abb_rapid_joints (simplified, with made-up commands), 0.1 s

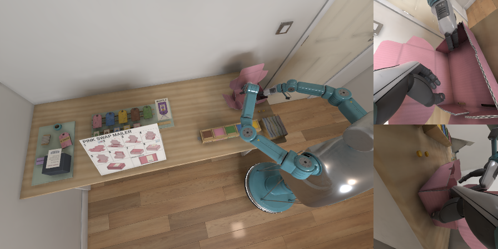R joints 96 12 -96 63 91 -32 -50, 682 22 23, 52 0 -85, 3 100 2, 3, tips 11 45 123, 21 63 125, 4 64 124. L joints 84 31 -56 71 64 -64 -30, 709 201 93, 30 21 -93, -57 82 0, 22, tips 15 -28 124, 21 -65 125, 4 -65 125. Torso joints 208. Base. Camera 136 857 1151, 38 -15 -91, -32 -95 2
T_ROB_R: MoveAbsJ [95.5,12.5,-96.1,63.1,91.2,-32.4,-49.9], v10, fine, tool0;
T_ROB_R: g_MoveTo 3.2;
T_ROB_R: Set_thumb [11.2,45.5,123.3];
T_ROB_R: Set_index [20.6,62.9,124.6];
T_ROB_R: Set_middle [3.9,64.3,123.7];
T_ROB_L: MoveAbsJ [83.9,30.9,-56.3,71.3,64.0,-64.3,-29.8], v10, fine, tool0;
T_ROB_L: g_MoveTo 22.1;
T_ROB_L: Set_thumb [14.8,-28.0,123.9];
T_ROB_L: Set_index [20.7,-64.8,125.1];
T_ROB_L: Set_middle [3.9,-65.3,125.2];
Set_torso [208.1];
Set_base [0.0,0.0,0.0];

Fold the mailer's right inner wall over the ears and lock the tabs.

T_ROB_R: MoveAbsJ [95.4,12.4,-96.0,62.8,91.6,-32.6,-50.3], v20, fine, tool0;
T_ROB_R: g_MoveTo 0.0;
T_ROB_R: Set_thumb [17.6,75.4,107.7];
T_ROB_R: Set_index [20.1,44.0,116.7];
T_ROB_R: Set_middle [4.3,56.1,121.0];
T_ROB_L: MoveAbsJ [84.2,29.3,-56.5,71.0,62.5,-64.8,-26.0], v80, fine, tool0;
T_ROB_L: g_MoveTo 18.1;
T_ROB_L: Set_thumb [14.8,-31.0,123.9];
T_ROB_L: Set_index [20.7,-60.8,125.1];
T_ROB_L: Set_middle [3.9,-61.3,125.1];
Set_base [-0.1,0.0,0.0];
